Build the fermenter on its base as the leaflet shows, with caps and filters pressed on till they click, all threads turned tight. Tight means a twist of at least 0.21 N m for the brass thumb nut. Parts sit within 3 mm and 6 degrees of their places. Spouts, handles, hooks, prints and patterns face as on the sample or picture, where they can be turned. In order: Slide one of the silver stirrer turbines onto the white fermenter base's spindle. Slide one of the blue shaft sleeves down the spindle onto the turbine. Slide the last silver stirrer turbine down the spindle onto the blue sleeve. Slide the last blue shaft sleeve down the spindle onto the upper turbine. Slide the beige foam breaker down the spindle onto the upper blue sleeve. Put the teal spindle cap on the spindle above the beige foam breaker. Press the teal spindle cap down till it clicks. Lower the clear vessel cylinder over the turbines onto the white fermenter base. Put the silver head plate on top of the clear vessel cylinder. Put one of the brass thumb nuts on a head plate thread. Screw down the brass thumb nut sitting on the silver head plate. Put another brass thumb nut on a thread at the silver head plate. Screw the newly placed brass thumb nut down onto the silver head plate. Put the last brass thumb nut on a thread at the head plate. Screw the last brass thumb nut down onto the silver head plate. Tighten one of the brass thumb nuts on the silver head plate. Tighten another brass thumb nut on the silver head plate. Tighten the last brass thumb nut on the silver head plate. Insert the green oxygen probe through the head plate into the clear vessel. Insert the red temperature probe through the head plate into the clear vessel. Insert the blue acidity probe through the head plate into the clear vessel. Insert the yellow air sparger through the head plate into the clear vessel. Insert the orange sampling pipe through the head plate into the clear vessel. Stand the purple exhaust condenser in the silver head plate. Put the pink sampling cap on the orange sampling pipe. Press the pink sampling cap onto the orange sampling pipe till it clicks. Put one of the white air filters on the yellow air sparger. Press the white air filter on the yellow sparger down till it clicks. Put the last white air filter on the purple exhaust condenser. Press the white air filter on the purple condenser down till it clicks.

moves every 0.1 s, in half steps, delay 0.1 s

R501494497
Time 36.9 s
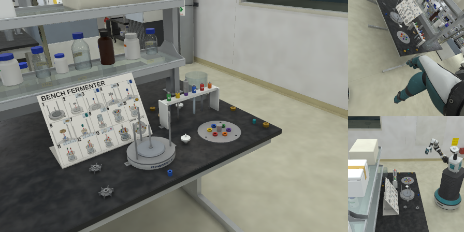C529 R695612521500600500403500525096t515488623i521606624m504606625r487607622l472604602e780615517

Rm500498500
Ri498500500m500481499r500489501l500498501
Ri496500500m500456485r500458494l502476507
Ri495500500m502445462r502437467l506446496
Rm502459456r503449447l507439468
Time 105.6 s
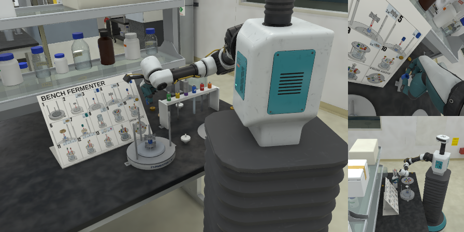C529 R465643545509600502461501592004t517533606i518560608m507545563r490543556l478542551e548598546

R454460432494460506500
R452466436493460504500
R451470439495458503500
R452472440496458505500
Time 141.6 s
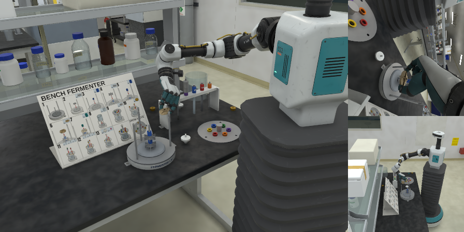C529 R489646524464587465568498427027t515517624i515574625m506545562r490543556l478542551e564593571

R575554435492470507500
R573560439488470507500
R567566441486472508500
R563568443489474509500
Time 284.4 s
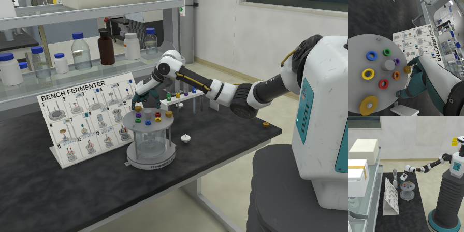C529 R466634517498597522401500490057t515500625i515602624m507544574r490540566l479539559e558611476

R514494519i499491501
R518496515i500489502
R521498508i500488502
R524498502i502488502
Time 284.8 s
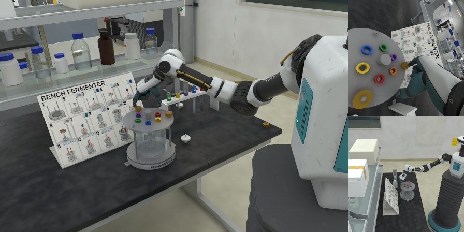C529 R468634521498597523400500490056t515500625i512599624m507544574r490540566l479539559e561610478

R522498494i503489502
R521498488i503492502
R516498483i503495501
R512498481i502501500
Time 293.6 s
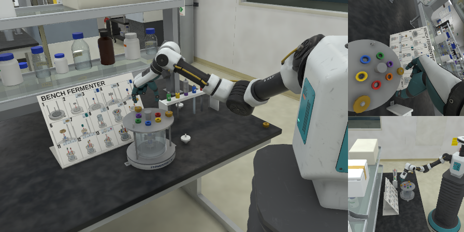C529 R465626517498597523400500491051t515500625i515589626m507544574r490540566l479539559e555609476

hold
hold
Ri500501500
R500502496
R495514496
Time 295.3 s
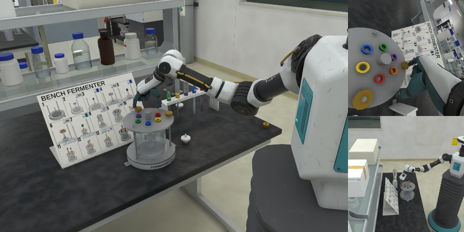C529 R468635521498597523400500491057t515500625i513601624m507544574r490540566l479539559e561610478

R523498491i502486502
R518498484i503490502
R514498480i502498501
R510496478i500505500
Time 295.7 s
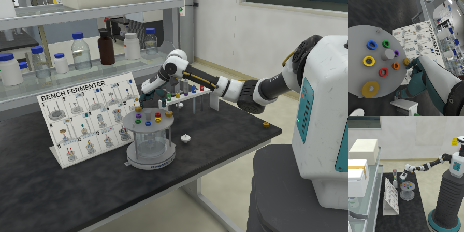C529 R473635520498597523400500491049t515500625i515586626m507544574r490540566l479539559e566610480

R505496478i500507499
R504496479
R498496478i500505499
R492496479
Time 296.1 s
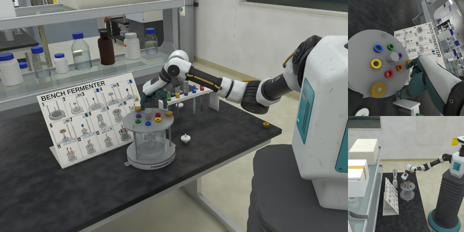C529 R474635516498597523400500491052t515500625i515591626m507544574r490540566l479539559e568611479

R486496481i500505499
R483496484
R481496488i500508499
R479498496i500510499
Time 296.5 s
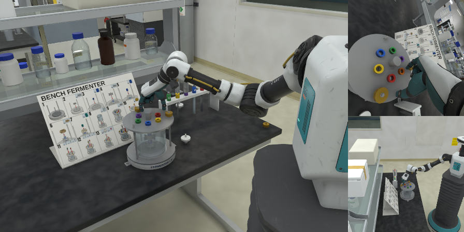C529 R472635513498597523400501491050t515500625i515588626m507544574r490540566l479539559e565613477

R479498504i499510498
R481498511i499511498
R484498517i497510498
R489496521
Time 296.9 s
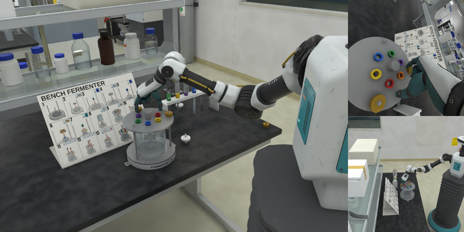C529 R468635514498597522401500490054t515500625i517596625m507544574r490540566l479539559e560613475

R495496519i496502499
Ri497497500
Ri498495501
Ri499493502
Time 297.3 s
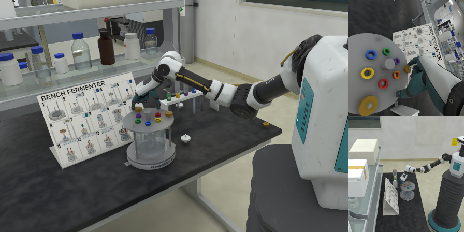C529 R466635517498597522400500490057t515500625i514602623m507544574r490540566l479539559e558612475

Ri499491502
Ri500489502
Ri500488502
R504496500i500487502
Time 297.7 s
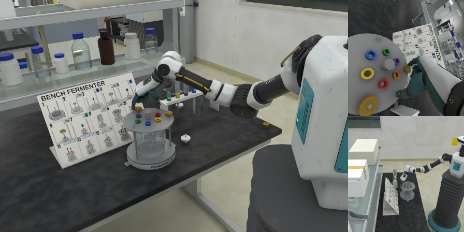C529 R466635517498597523400500490056t515500625i514600624m507544574r490540566l479539559e558612475

R505496501i500487502
R507496508i501486502
R509496515i501485502
R514496519i500484502
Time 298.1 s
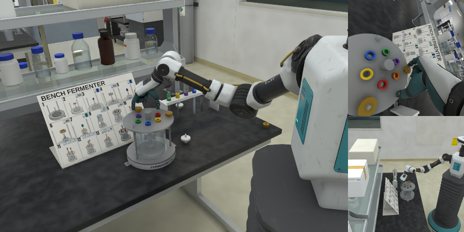C529 R466635517498597523400500490056t515500625i515599624m507544574r490540566l479539559e558611476

R517496520i500483502
R524498516i500481502
R526498508i501481502
R527498498i502483501
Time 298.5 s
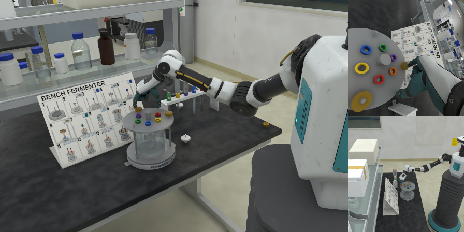C529 R467635521498597523400500491054t515500625i513596625m507544574r490540566l479539559e560610477

R522498489i503491500
R515496486i501507500
R512498486i500512500
R511498484i499512500
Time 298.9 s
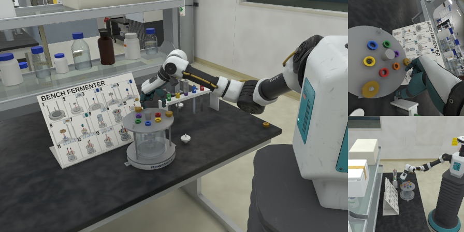C529 R472635520498597523400500491048t515500625i516584626m507544574r490540566l479539559e566610480

R509498480i500507499
R504496476i500506499
R499496475i500506499
R493496476
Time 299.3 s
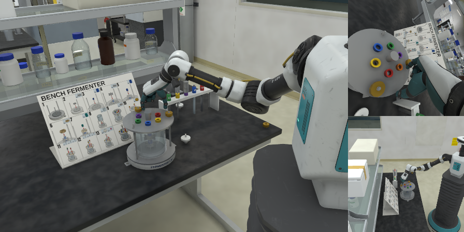C529 R474635517498597523400500491051t515500625i515590626m507544574r490540566l479539559e568611480

R488496479i501506499
R482496483i501507499
R480496486i501509498
R480498494i501511498
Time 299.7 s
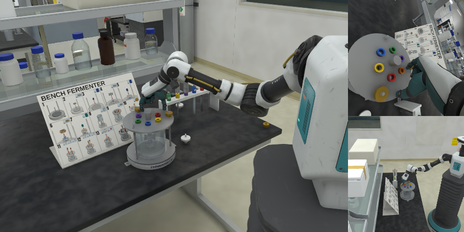C529 R472635514498597523400500491050t515500625i515588626m507544574r490540566l479539559e566612478

R478498499i500512498
R481498507i499511498
R482498513i498512498
R486496520i497511498
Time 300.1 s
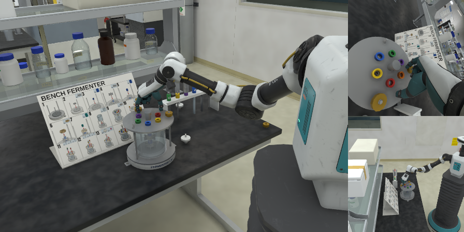C529 R469635513498597522401501490053t515500625i518593625m507544574r490540566l479539559e561613475

R489494521
R492486517i497502499
R494476506i497497500
R496464498i498495501
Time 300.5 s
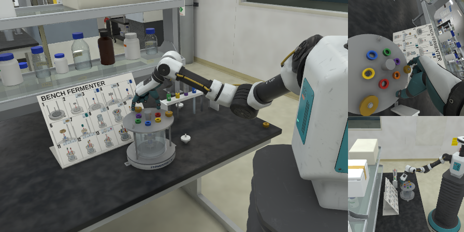C529 R466634517498597522400501490058t515500625i515603623m507544574r490540566l479539559e557611475

R497460495i499494502
R494460494i501494502
R495466496i501495501
R496478498i501497500
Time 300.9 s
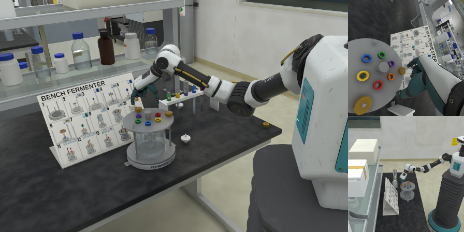C529 R465628517498597523400500491054t515500625i514595625m507544574r490540566l479539559e554609476

hold
hold
R502496496
hold
R506492499497504499500t500510499i500487500
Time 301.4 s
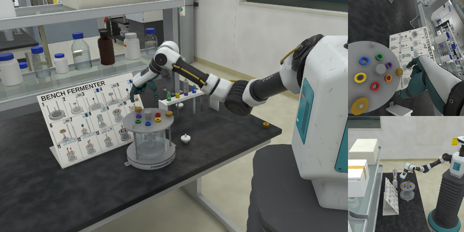C529 R465626517498597523400500491053t515500625i515593625m507544574r490540566l479539559e554609476

R514484503495510499500
R524482509492518495500t500510500i500488500
R533486512490524495500t500504500
R542496515487530494500t500504500i500496500
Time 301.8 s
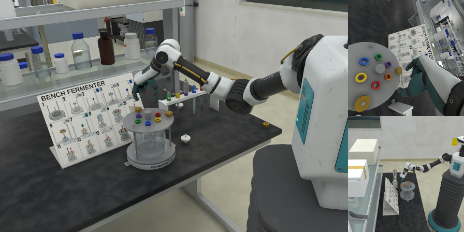C529 R468624518502598519400502499036t515511624i515580625m507544574r490540566l479539559e556607478

R546502519487534494500
R549508519486536492500t500503500
R549510519488538491500t500501500i500499500
R551512518488538491500t500505500i501494500r500500499l500500499
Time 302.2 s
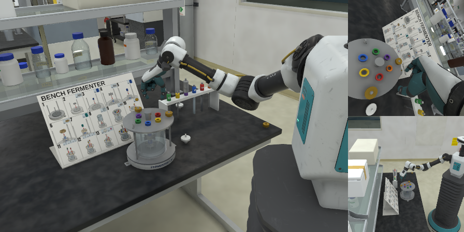C529 R477626522510599508403508522031t515514624i515577625m507544574r490540566l479539559e563606482

R552514520488538491500t500502500i501500500r499500500l501500500
R552516520489538490500i500501500r500500501
R549516519492540491500r500500501l500500501
R550516517492540491500
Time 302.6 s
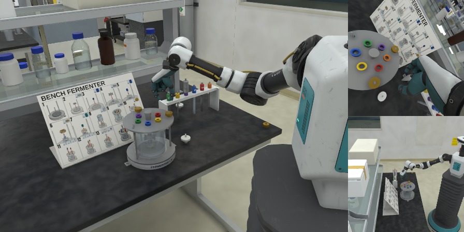C529 R487629526517599496413516546028t515517624i515576625m507544574r490540566l479539559e570604485

R551516518492540491500
R551516518494540490500
R551516518495540491500
R553516517497540490500
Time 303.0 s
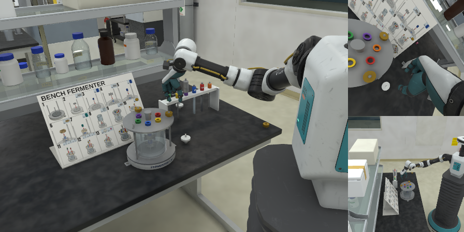C529 R497633530520597486430524567028t515517624i515576625m507544574r490540566l479539560e577601488

R553518517497540490500
R553518517497540490500
R553516517498540489500
R552516515498540489500
